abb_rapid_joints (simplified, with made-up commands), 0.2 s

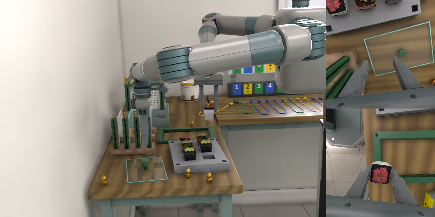R joints 97 48 -116 140 -103 74 5, 400 -222 123, 0 -1 -100, 100 -4 0, 48. L joints 85 27 -99 93 -95 79 -106, 633 118 99, 1 1 -100, -14 99 1, 60. Torso joints 780. Base. Camera 334 1522 586, 15 -96 -25, -99 -14 -5
T_ROB_R: MoveAbsJ [97.4,48.2,-116.3,139.9,-103.3,73.6,4.7], v10, fine, tool0;
T_ROB_R: g_MoveTo 47.8;
T_ROB_L: MoveAbsJ [85.4,27.2,-99.0,92.9,-95.4,79.2,-105.6], v10, fine, tool0;
T_ROB_L: g_MoveTo 59.8;
Set_torso [780.2];
Set_base [0.0,0.0,0.0];

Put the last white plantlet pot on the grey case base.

T_ROB_R: MoveAbsJ [98.0,36.4,-112.6,138.8,-99.6,73.6,11.5], v300, fine, tool0;
T_ROB_R: g_MoveTo 46.8;
T_ROB_L: MoveAbsJ [85.6,27.3,-98.9,93.0,-95.2,79.3,-105.6], v10, fine, tool0;
Set_torso [777.8];
Set_base [-0.1,0.0,0.0];
